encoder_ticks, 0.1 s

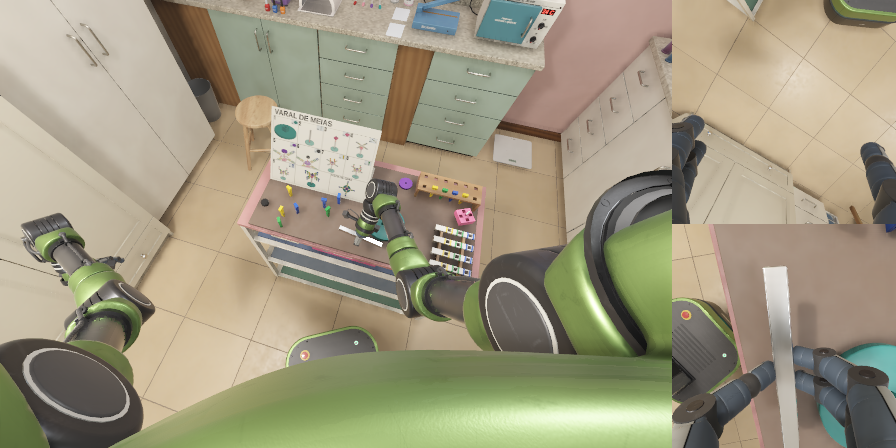R joints 3 10 68 25 -106 29, 479 -185 81, 12 9 -99, 82 -56 5, 10, tips 0 -13 144, 12 13 146, -12 13 146. L joints 41 32 53 -27 -115 -46, 442 594 188, 0 0 -100, -100 0 0, 126, tips 0 75 145, 12 -74 147, -12 -74 147. Torso joints 836. Base. Camera 95 -12 1021, 43 -10 -90, -22 -98 0
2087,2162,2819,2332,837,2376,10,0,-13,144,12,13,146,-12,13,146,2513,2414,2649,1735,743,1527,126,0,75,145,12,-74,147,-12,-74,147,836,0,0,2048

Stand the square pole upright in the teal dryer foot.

2154,2148,2876,2407,876,2323,0,0,10,131,12,-7,137,-12,-8,136,2513,2415,2647,1735,744,1527,126,0,75,145,12,-74,147,-12,-74,147,836,0,0,2048
